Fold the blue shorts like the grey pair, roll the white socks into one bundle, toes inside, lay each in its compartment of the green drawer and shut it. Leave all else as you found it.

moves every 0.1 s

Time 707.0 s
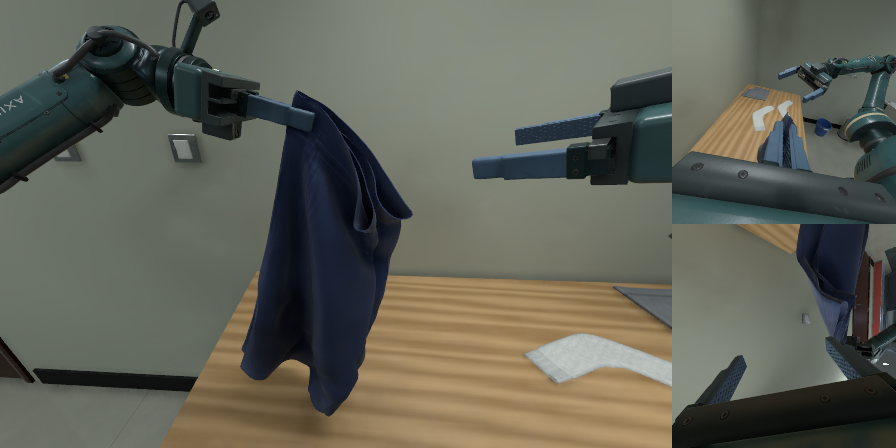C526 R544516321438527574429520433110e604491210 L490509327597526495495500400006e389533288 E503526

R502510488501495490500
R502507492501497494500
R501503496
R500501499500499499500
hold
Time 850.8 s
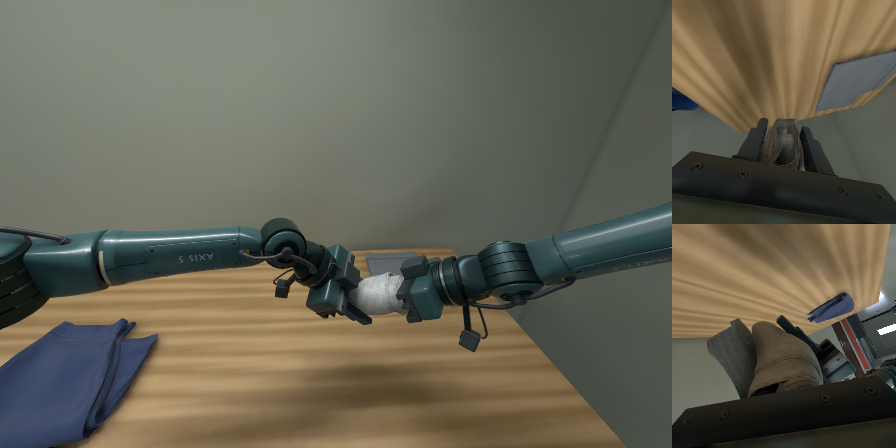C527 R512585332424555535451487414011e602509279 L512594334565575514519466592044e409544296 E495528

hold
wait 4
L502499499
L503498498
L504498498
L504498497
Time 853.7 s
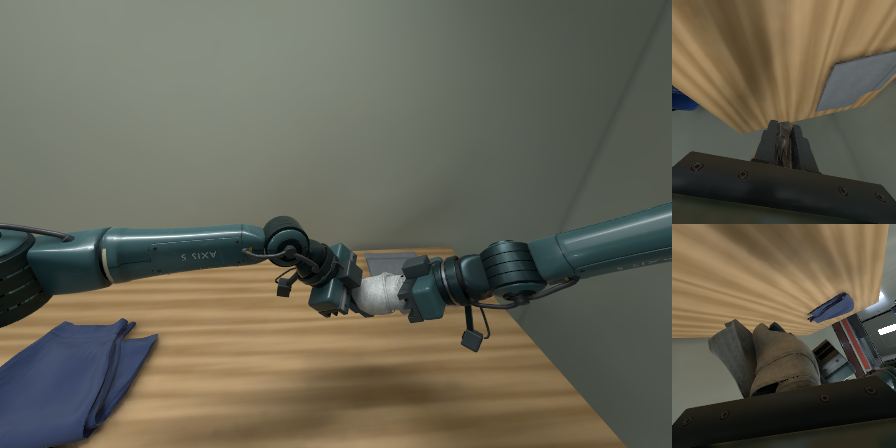C527 R512584332424555535451487414008e602508278 L513593333564575514519467593016e410543296 E495528

R499501502501500500504
R499501503 L503499496500501500500
R499501503500500500497
hold
R498500503500501500505 L503498497
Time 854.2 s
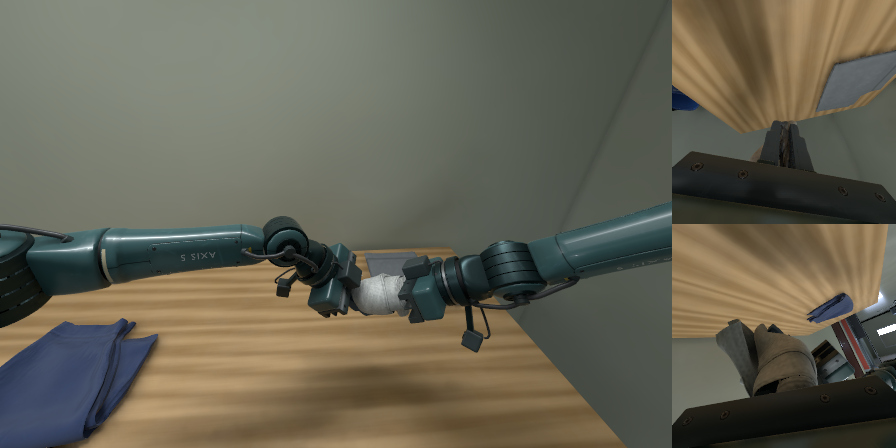C527 R512584332424555535451487414005e602507278 L513593333564575514519467592012e410544296 E495528

R498500503500501500504 L504498497500501500494
L504498497500501500494
R499500503501500500500 L504498497500501499494
L504498496500501499495
L504498496500501500495
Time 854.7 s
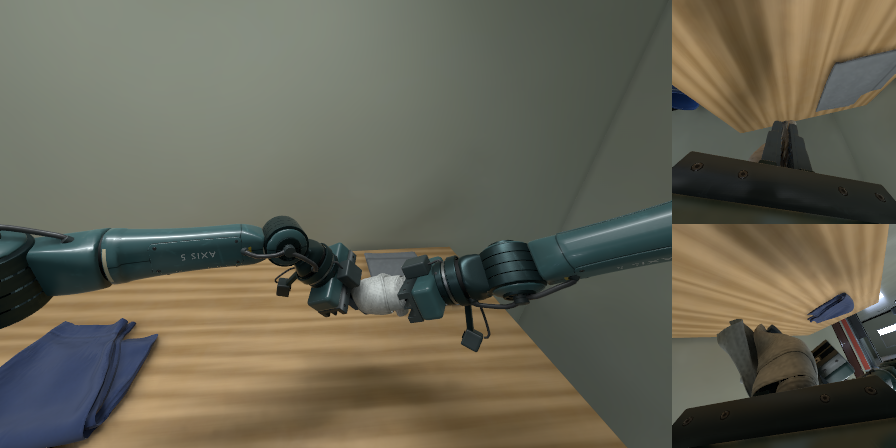C527 R512584332424555535451488414006e602508278 L513593334564575514519467592009e410544296 E495528

hold
hold
hold
hold
hold
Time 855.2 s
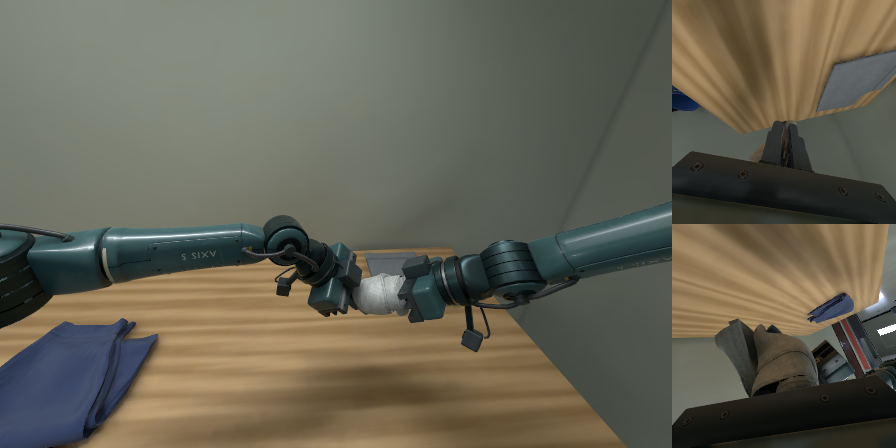C527 R512584332424555535451487414006e602508278 L513593334564576514519467592009e410544296 E495528

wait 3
R500500502499501501500
R501499502497503502500
R502498501496504502500 L503499497
R503497501495504502500
R504497500494505503500
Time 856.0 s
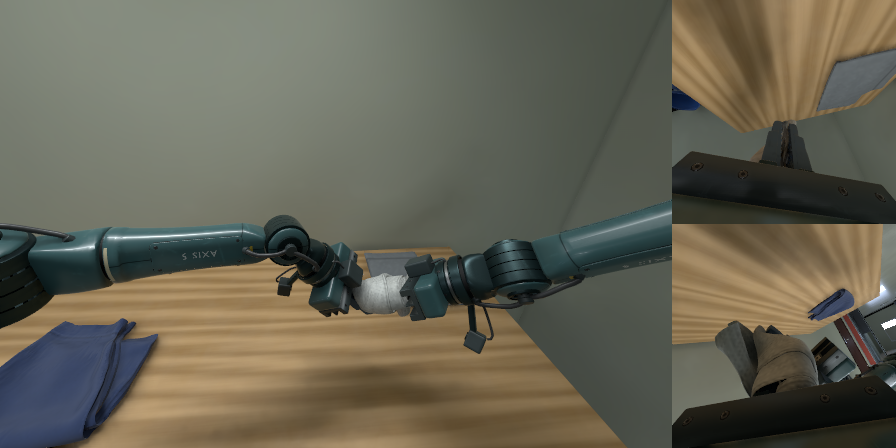C527 R513583331424555535448481417007e601505277 L513593333564575513520467592009e410544296 E495528

R505497500494505503500
R505496500494505503500
R505496500494505503500
R505496499494505503500e503498494
R505496498495505503500
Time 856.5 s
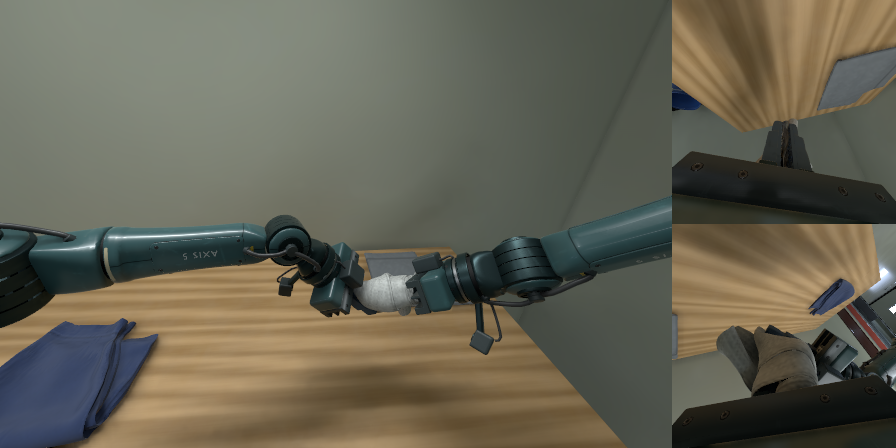C527 R515582331424555535442469424007e600502275 L514593333565575513520467592008e411543296 E495528

R504496499496504502500
R503497499497503502500
R502498500498501501500e501499498 L498502500500499500500
Re502500498
L498502501
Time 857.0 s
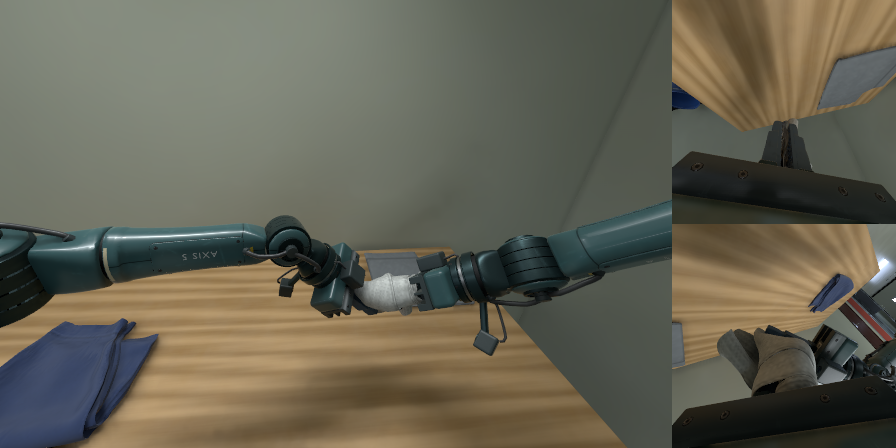C527 R516581330424555535441463428007e601502273 L514592332565575514519467592008e411543296 E495528

hold
hold
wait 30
R501499500500501500505
hold
R500499501501500500505
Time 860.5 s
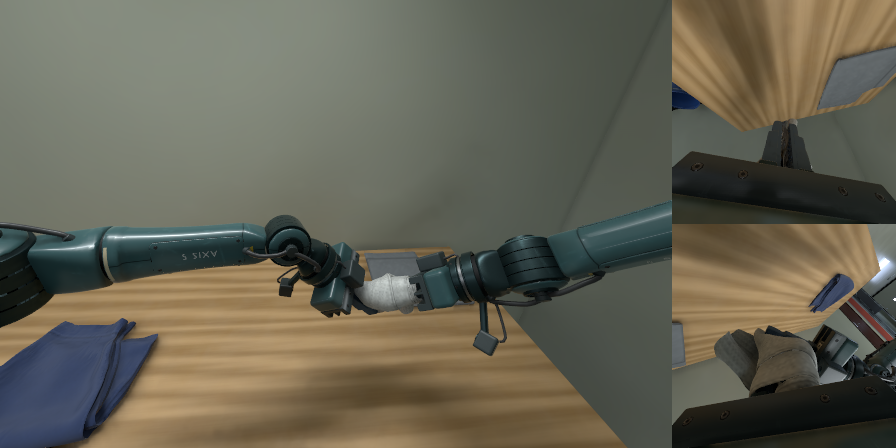C527 R516581330424555535440463429013e601502273 L514592332565575514519467592008e411543296 E495528

R500499501501500500500
R500500501500501500507
R500500501
R500500501501500500508
hold
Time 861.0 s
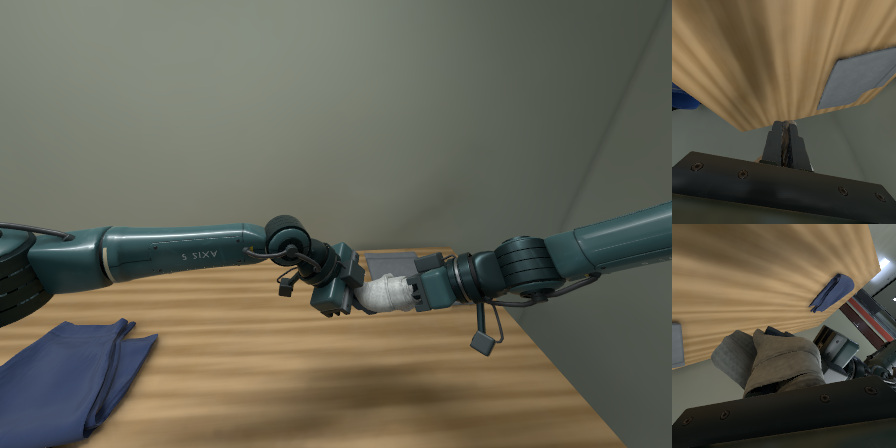C527 R516582330424555535440464428020e601503274 L514592333565575514519467592008e411543296 E495528

R500499501
hold
hold
hold
hold
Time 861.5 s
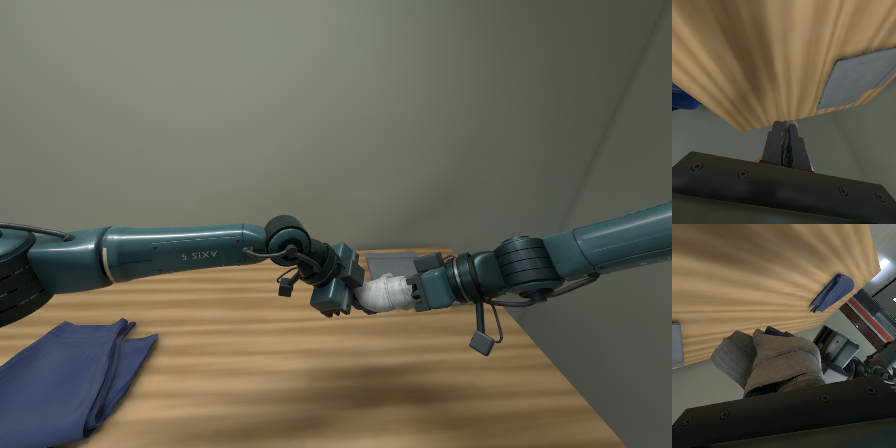C527 R515582330424555535440464428020e602503274 L514592333565575514519467592008e411543296 E495528

hold
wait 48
R501499501500500500497
hold
hold
R501499500501501500503
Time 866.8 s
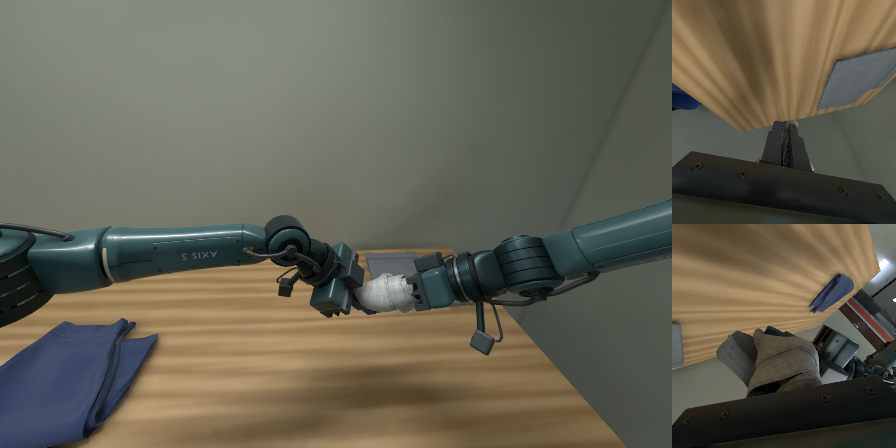C527 R515582331424555535440464428015e601502274 L514592333565575514519467592008e411543296 E495528

R501499500501501500497
hold
R500499501500500500500
hold
R500499500500500500497
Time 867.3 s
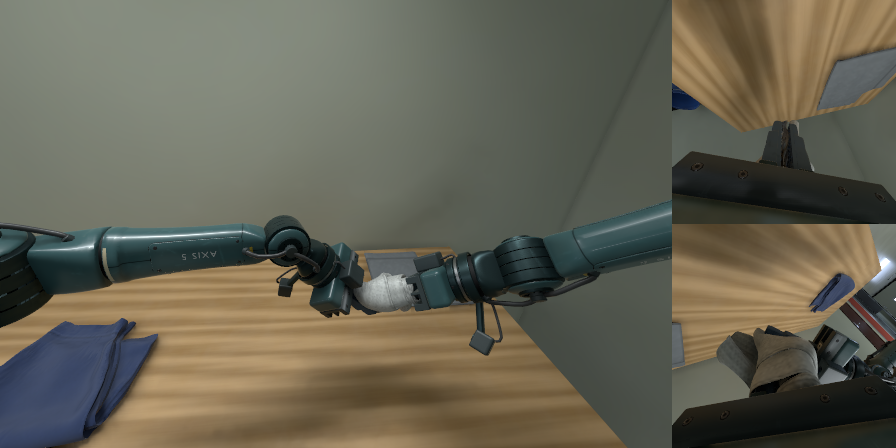C527 R515582331424555535440464429007e601503274 L514593333565575514519467592008e410543296 E495528

hold
R501500500
hold
R500500500
R498501501
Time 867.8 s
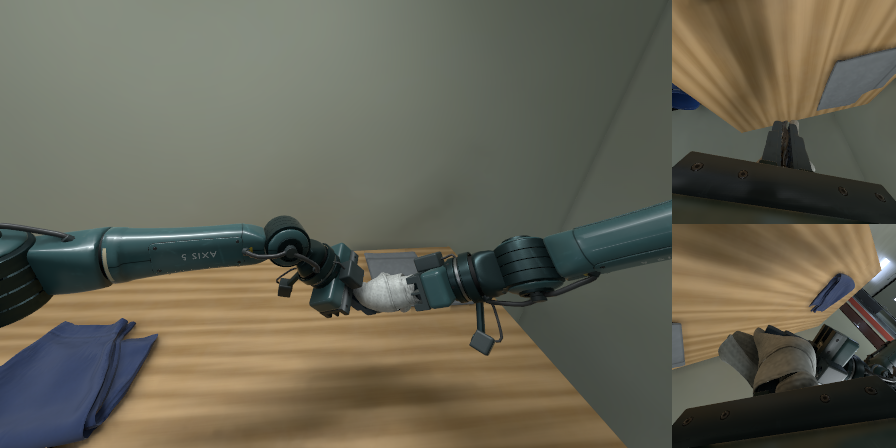C527 R515582331424555535440464429007e601503274 L514593333565575514519467592008e410543296 E495528

R497502501
R496503502
R495503502
R494504503
R495504503
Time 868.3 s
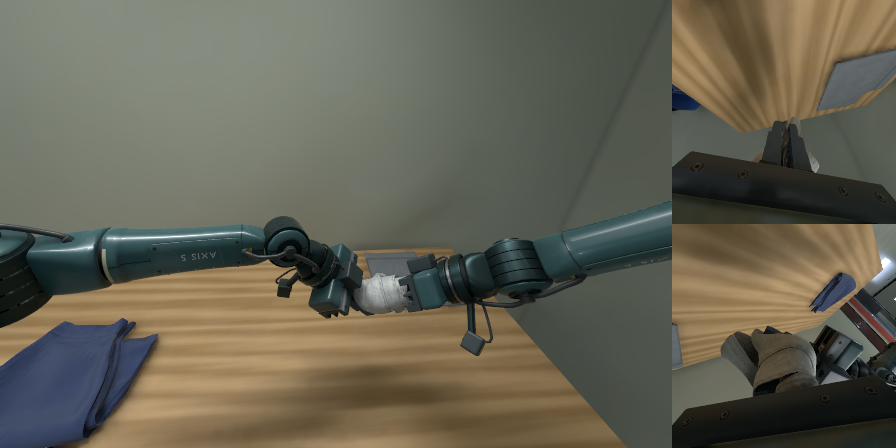C527 R513583332424555536440464429007e602506277 L513593333564575514519467592008e410543296 E495528

R496503502
R497502501500500500503
hold
R498502501500500500503
hold
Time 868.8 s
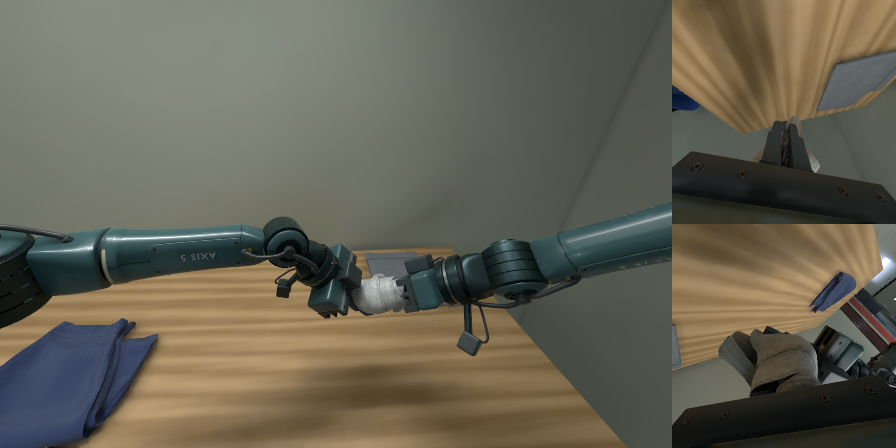C527 R513584332424555536440464429011e603507278 L513594333564576514519467593008e410544296 E495528

hold
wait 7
R500500500499500501500
R501499500498501501500
R502499499497502501500
R504498498496503501500
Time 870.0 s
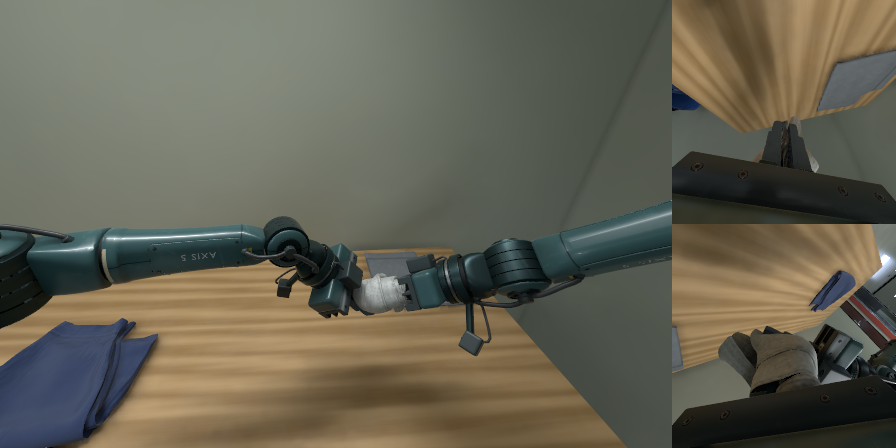C527 R513583332424554536440461430011e602506277 L513593333564575514519467592008e410544296 E495528

R505497498496503502500
R505496498496503502500
R505496498495504502500
R506496498495504502500
R506496498495503502500
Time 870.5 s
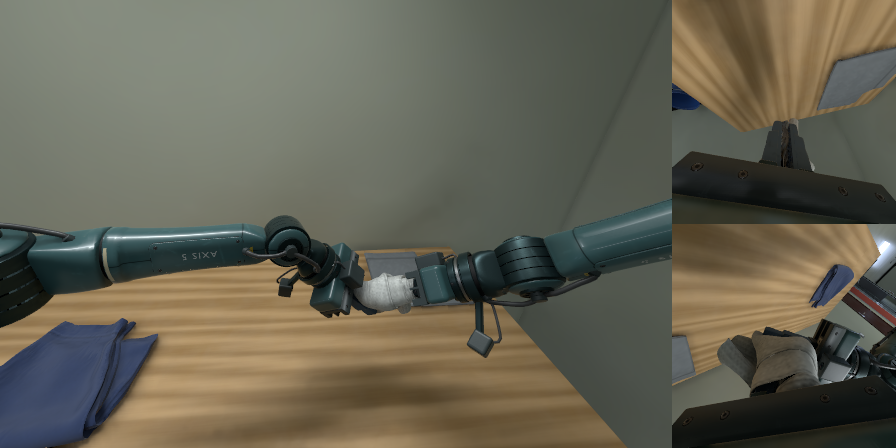C527 R516581330424555536437454437011e601502274 L514593333565575514519467592008e411543296 E495528

R506496498496503502500e500494493
R506496498496503502500e504498493
R506496498497503502500
R504496498497502501500
R503497498498502501500e501497496
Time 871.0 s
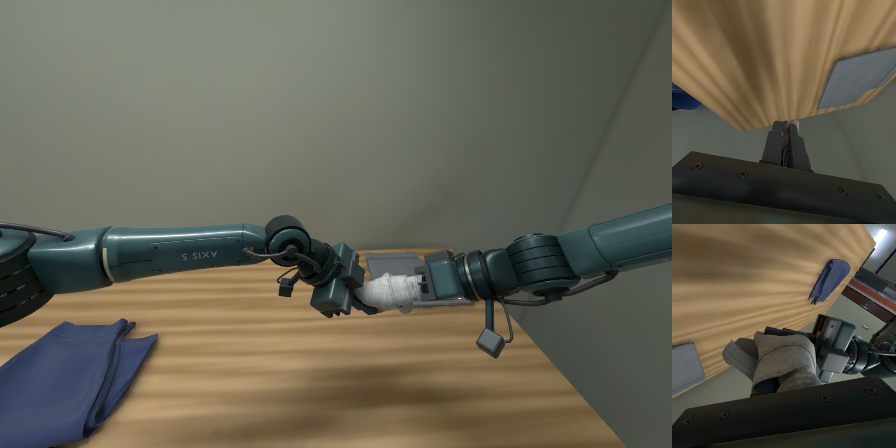C527 R518580329424554536436447444011e600499271 L514592332565575514519467592008e410543296 E495528

Re503500497
Re503501498
hold
hold
hold
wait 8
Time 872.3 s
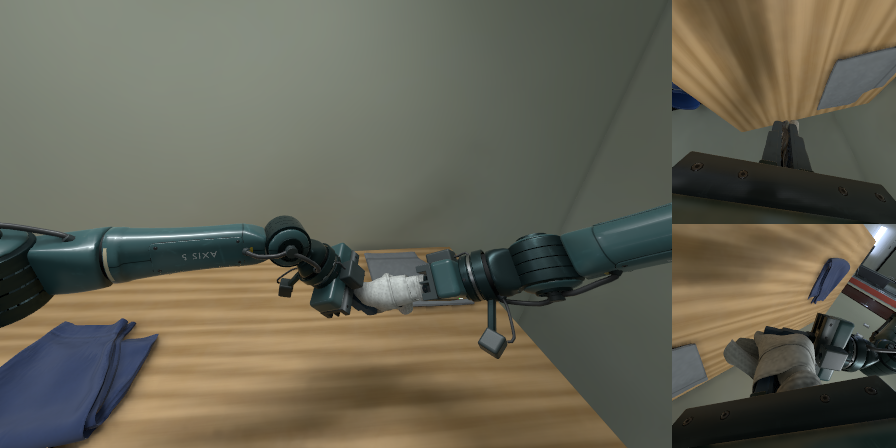C527 R519579329424554536436446446011e601499271 L514593332565575514519467592008e411543296 E495528

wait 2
R498501501
R496503502
R495504503
R495503502
R497502501
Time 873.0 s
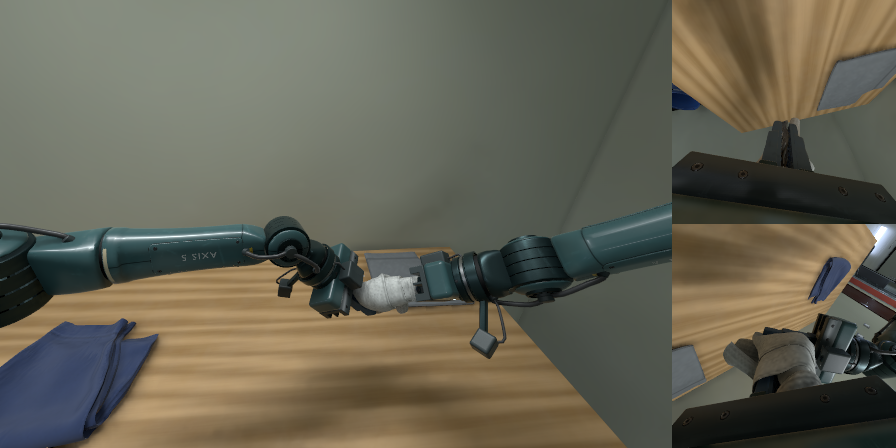C527 R517581330424554536436446446011e602502273 L514593333564575514519467592008e410543296 E495528

hold
hold
R500500500500500500497
hold
R500501500500500500497
hold
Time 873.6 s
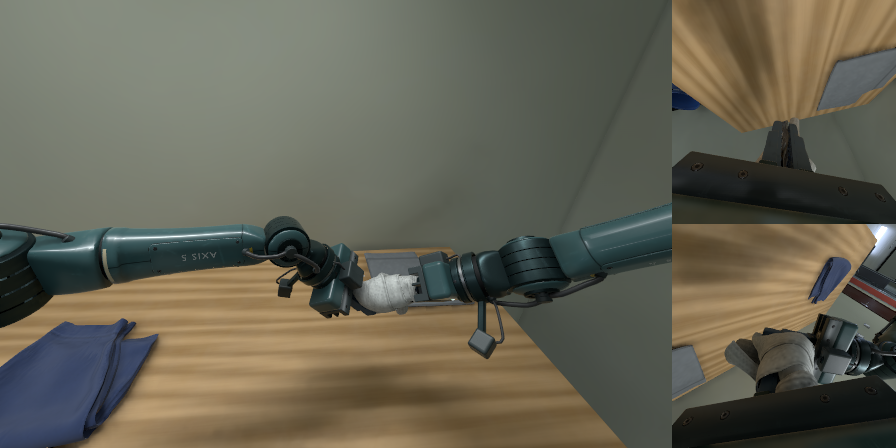C527 R516581330424554536436446446006e602503273 L514593333565575514519467592008e410543296 E495528

R500500500
R500500500500500500495
R500500500
hold
hold
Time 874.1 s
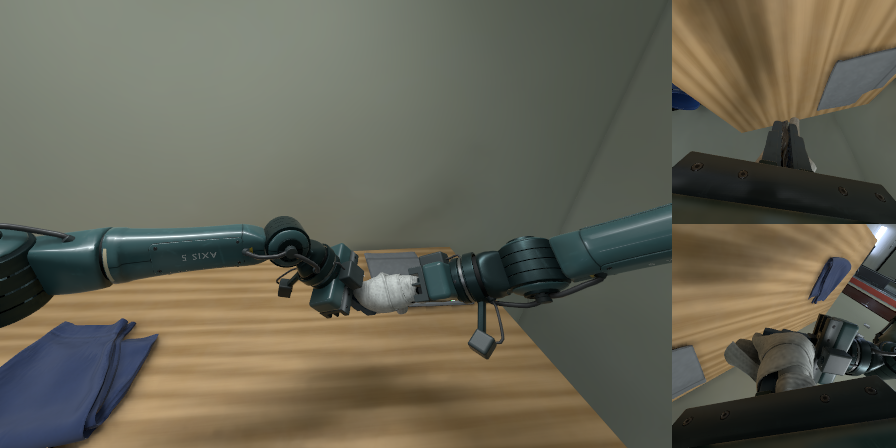C527 R516581330424554536436446446004e602503273 L514593333565575514519467592008e410543296 E495528

L500500500500500500510
hold
hold
L500500500500500500497
hold
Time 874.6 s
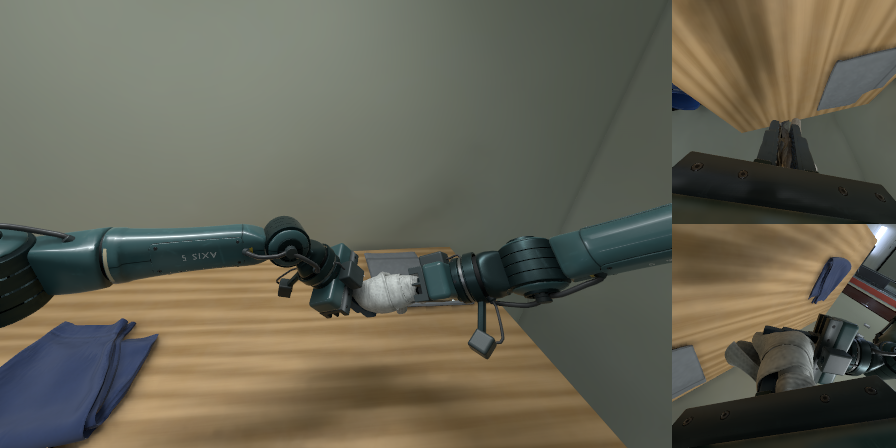C527 R516581330424554536436446446003e602503273 L514593333565575514519467592016e410543296 E495528

hold
L500500500500500500520
hold
hold
hold
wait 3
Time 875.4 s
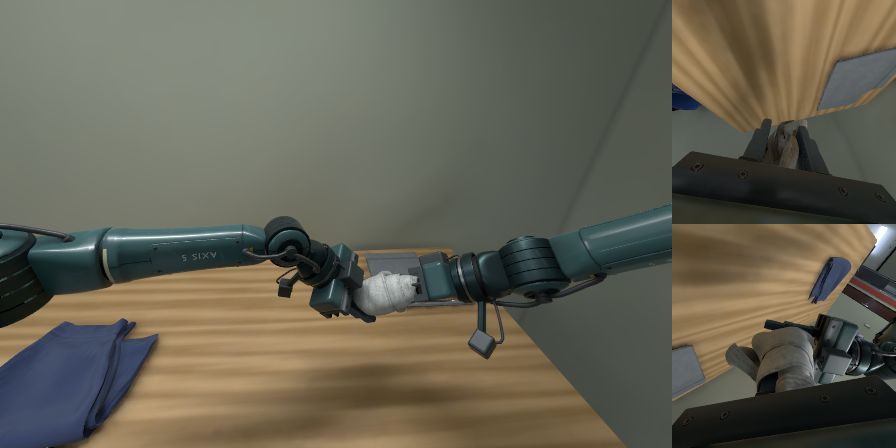C527 R516581330424554536436446446003e602503273 L514593333565575514519467592036e410543296 E495528

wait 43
L500500500500500500517
hold
hold
hold
L500500500500500500518
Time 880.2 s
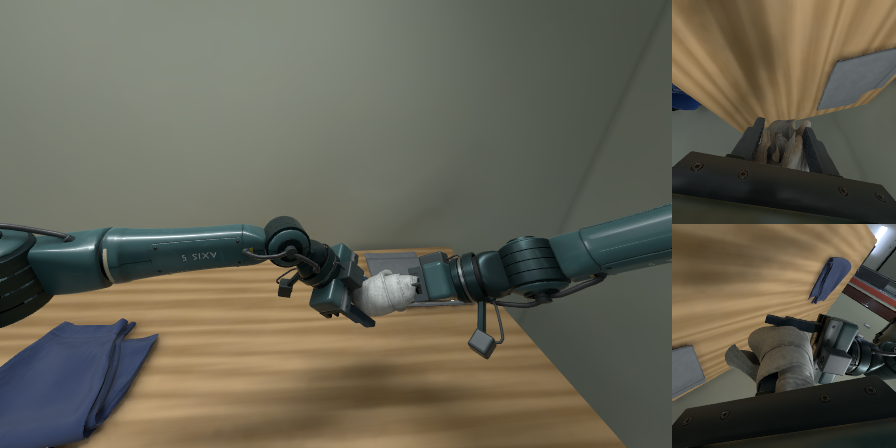C527 R516581330424554536436446446003e602503273 L514593333565575514519467592053e410543296 E495528

hold
hold
hold
L499499500
L493497501
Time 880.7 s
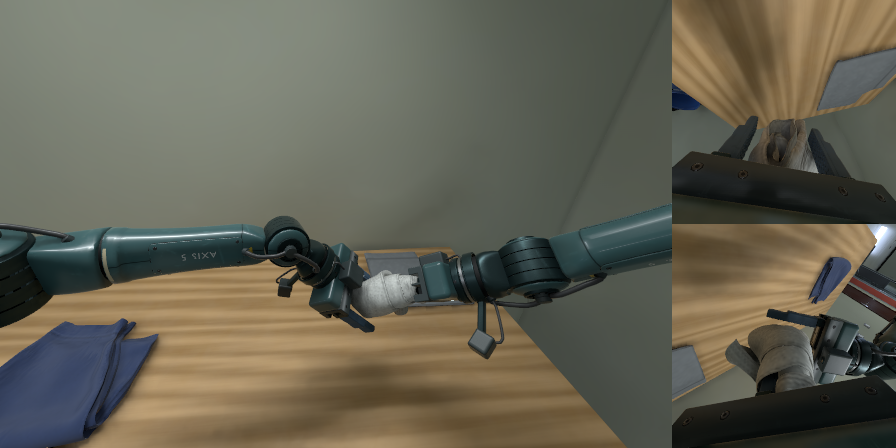C527 R516581330424554536436446446003e602503273 L513593333565575514519467592071e410543296 E495528

L486494502
L476490502
L468487502
L464486502
L464485501500500500497
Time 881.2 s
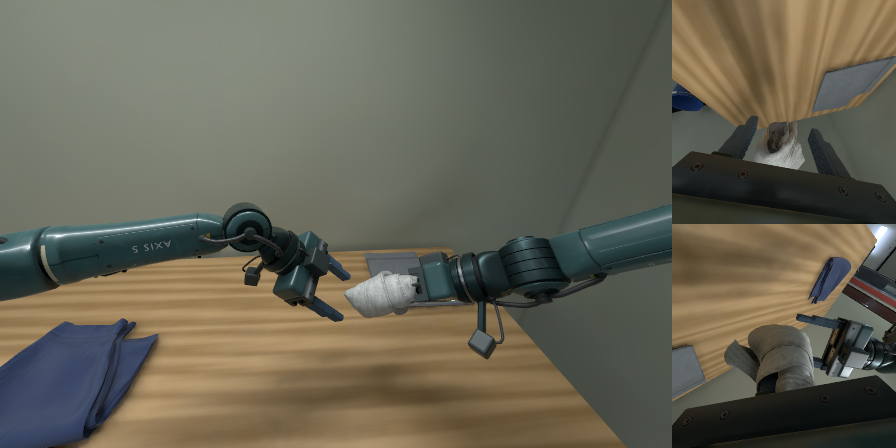C527 R516581330424554536436446446003e602503273 L498587334565575514519466592071e400543291 E495528

L465485498500500502500
L466486496500500504497
L465486493499500506500
L462485492499500509497
L461484490499500511500
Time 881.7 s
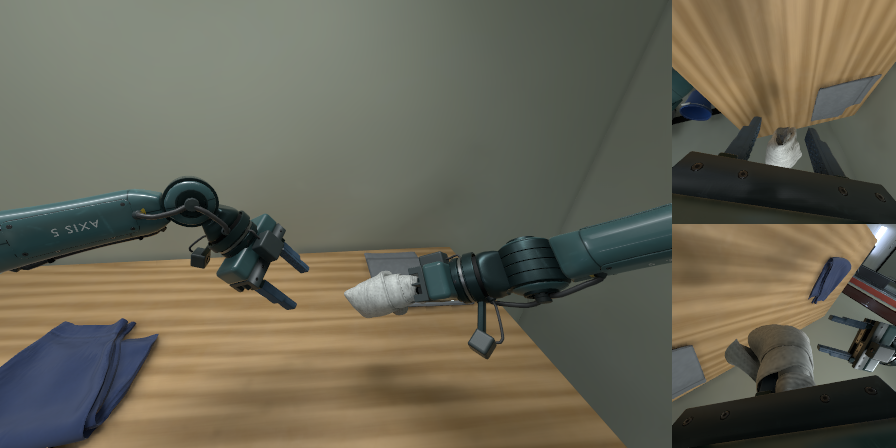C527 R516581330424554536436446446003e602503273 L481579331558580514522469592062e388538282 E495528

L460484489499500513497
L460484488498501515500
L460484489498501516497
L462485489499500515500e494482487
L464486489499500515500e495484488
